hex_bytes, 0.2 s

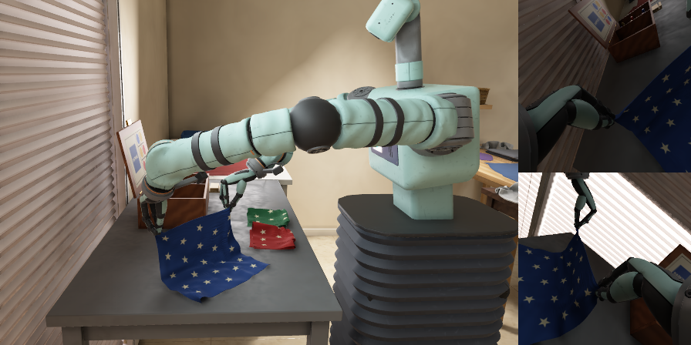R -69 348 1026, -17 96 -21, -97 -20 -11, 0, tips 13 38 104, 19 43 106, 3 35 104. L -215 342 851, 9 99 9, 71 0 -70, 0, tips 12 -37 104, 18 -40 105, 4 -34 103. Base. Camera 478, 1 24 97, 100 -3 0

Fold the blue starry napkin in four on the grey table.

7FA7D18917C57BD7E4FFF8008008008008008008008008007F582586F86C82986CFFF800800800800800800800800800800800800
